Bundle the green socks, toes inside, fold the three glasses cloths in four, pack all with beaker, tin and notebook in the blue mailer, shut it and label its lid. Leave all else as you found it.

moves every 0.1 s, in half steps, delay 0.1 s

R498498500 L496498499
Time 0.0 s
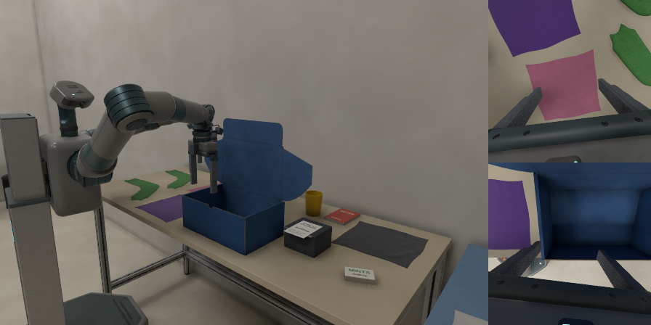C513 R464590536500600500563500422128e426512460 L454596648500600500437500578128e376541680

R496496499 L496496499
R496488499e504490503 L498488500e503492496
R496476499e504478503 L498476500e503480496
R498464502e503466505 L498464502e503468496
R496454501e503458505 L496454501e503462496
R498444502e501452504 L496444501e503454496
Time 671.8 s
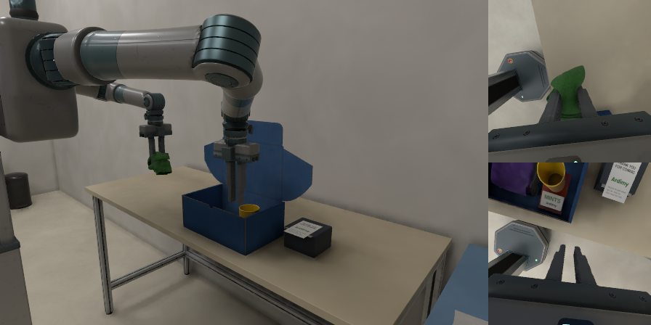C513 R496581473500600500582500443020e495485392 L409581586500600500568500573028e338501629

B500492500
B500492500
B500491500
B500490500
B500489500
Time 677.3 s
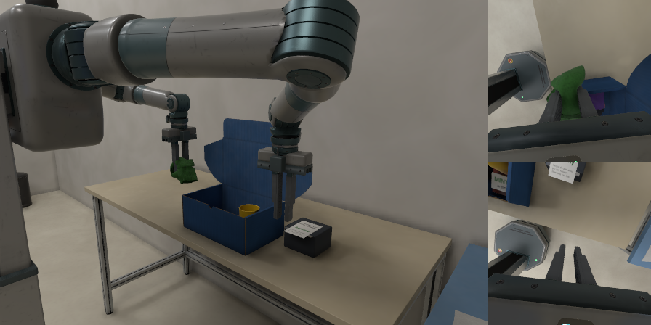C513 R527581442500600500582500443020e525485362 L440581555500600500568500573028e369501599

B500496500
B500498500
hold
B500499500
B500498500
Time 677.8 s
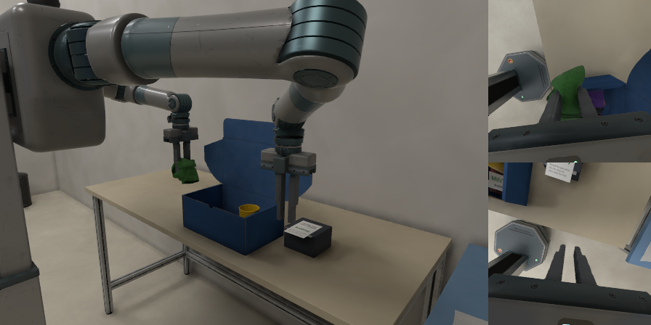C513 R528581441500600500582500443020e526485361 L441581554500600500568500573028e370501598

B500497500
B500495500
B500494500
B500493500
B500492500
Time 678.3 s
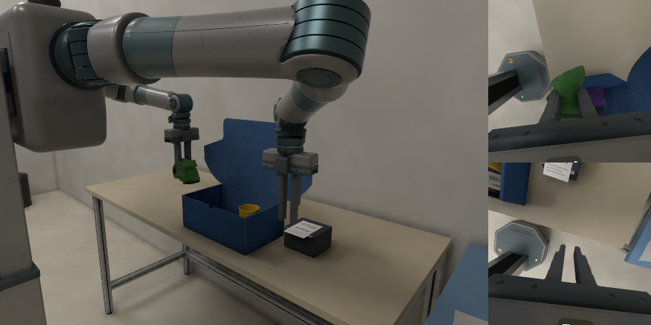C513 R530581440500600500582500443020e528485359 L443581553500600500568500573028e372501596

B500491500
B500490500
B500490500
B500490500
B499490500
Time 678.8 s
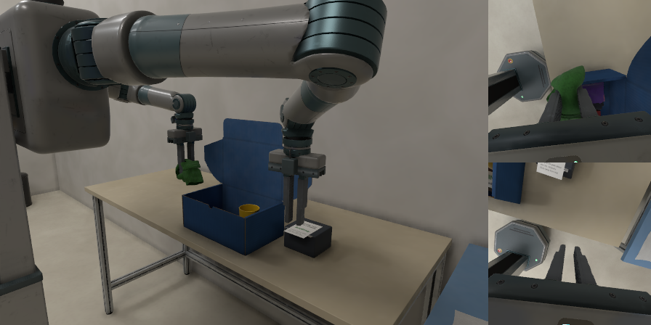C513 R534581436500600500582500443020e532485356 L447581549500600500568500573028e375501593

B499490500
B500490500
B500491499
B500492500
B500493500
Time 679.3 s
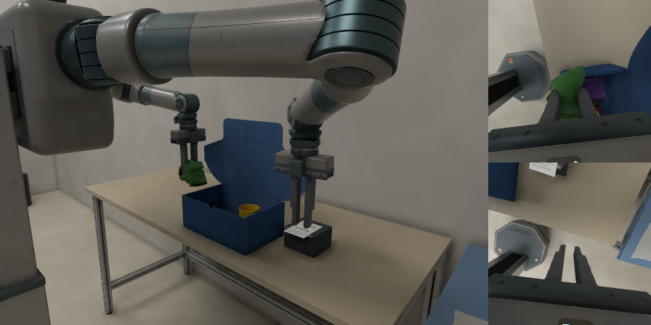C513 R538581432500600500582500443020e536485352 L451581545500600500568500573028e379501589

B500494500
B500496500
B500497500
hold
hold
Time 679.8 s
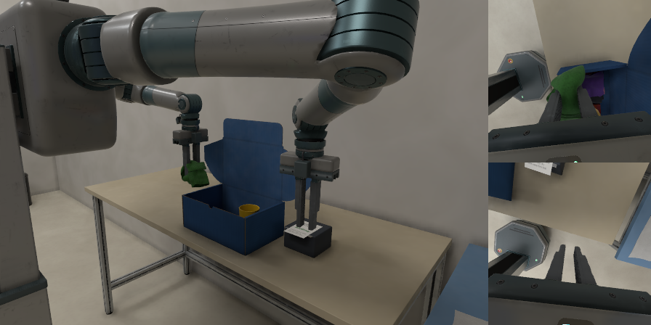C513 R539581430500600500582500443020e537485350 L452581544500600500568500573028e381501588

B500498500
B500494500
B500492500
B500491500
B500492500
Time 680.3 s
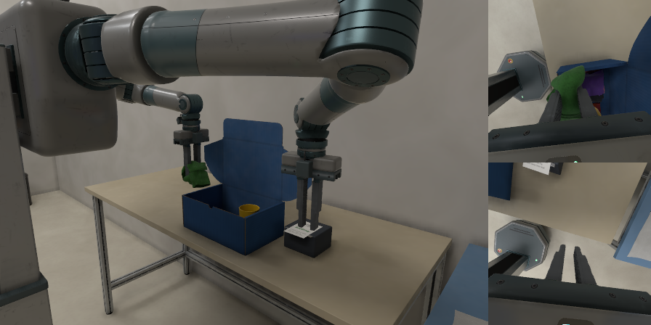C513 R541581429500600500582500443020e539485348 L454581542500600500568500573028e383501586

B500493500
B500495500
hold
hold
hold
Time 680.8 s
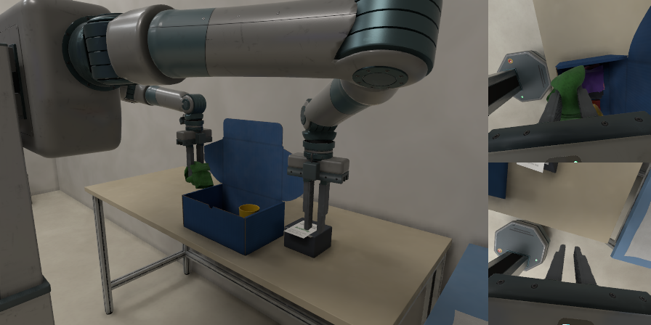C513 R543581427500600500582500443020e541485347 L456581540500600500568500573028e384501584

hold
hold
hold
hold
hold
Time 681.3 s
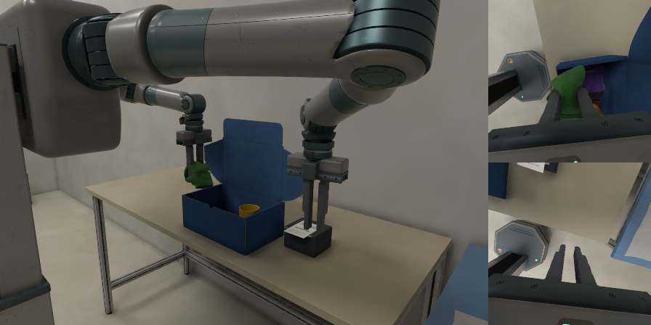C513 R543581427500600500582500443020e541485347 L456581540500600500568500573028e384501584

hold
hold
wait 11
R496494512500494500500 L506502503
R495490523500486500500 L518504505
R492484541500474500500 L533510509
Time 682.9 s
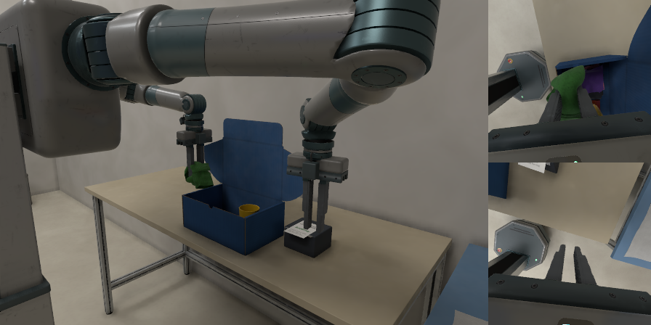C513 R543581428500600500584500446020e542484348 L458582540500600500568500573028e386501584

R490480555500466500500 L547512513
R491476565500460500500 L552516516
R490474569500458500500 L552516516
R488474569500458500500 L545520513
R488474567500458500503 L535522509
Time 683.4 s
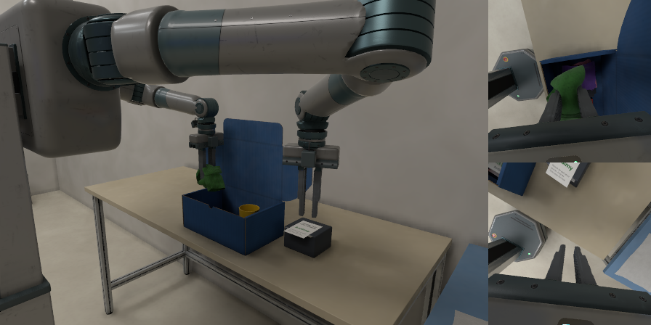C513 R541576442500600500596500472020e548482362 L469585544499600499568501573028e394503581

R487474565500456500500e522482570 L525532506
R489472565500456500500e520482570 L520540505
R487472565500456500500e518482573 L516550502
R487472565500458500500e516480571 L514554502
R489474563502458500500 L508560501
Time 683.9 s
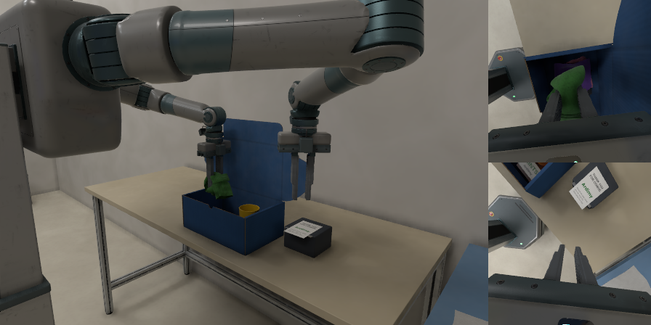C513 R539571457500600499600500506023e552478377 L474595545499600500568501573028e398509578

R491472563502458500500 L506562501
R493474562502458498503 L502562500
R495472562500458498500 L500560500
R495470560500458500500 L500560500
R498470558500458500500 L500562500
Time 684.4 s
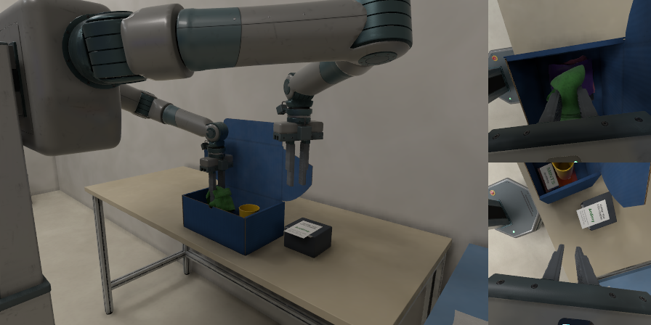C513 R538565471500600500592500538026e554475390 L476609545499600500568501573028e400517575

R498472556500458500500e500480557 L500560498
R498474552500462500500e498484554 L498554498e508530487
R498478540500470500500e500488542 L498542500e508522489
R498484528500480500500 L498526502e505510491
R496492516502488498500 L496516497
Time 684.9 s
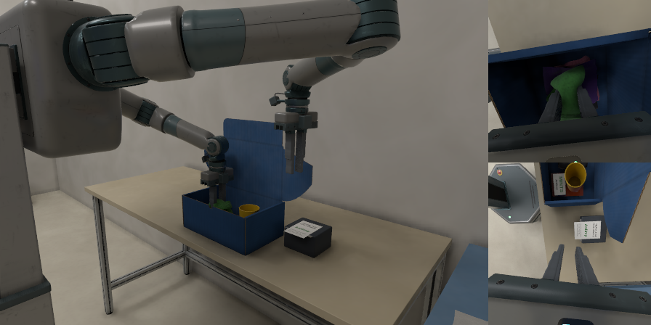C513 R539560482499600499579501561026e554471400 L476621545500600500568501573028e401523572

hold
hold
L498498500
hold
R498498500
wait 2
